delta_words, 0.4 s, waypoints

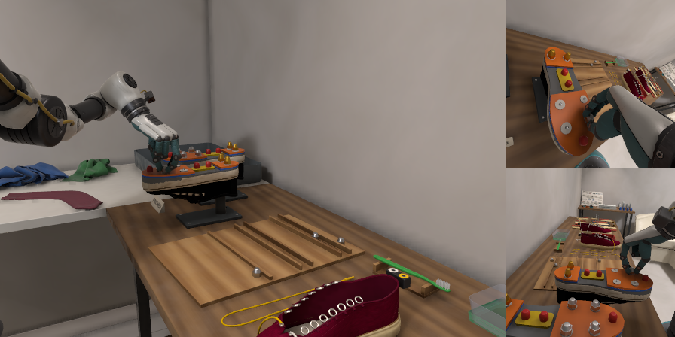R -229 248 1051, 0 100 0, 94 0 -33, 4, tips 5 38 122, 24 52 123, 5 62 124, -9 41 58, -21 40 52. Base. Camera 418, 0 24 97, 100 1 0

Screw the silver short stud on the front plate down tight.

R right 3 near 5 cw 26 close 4t516516495i498502500m500485494r499503498l500502498 B500500500
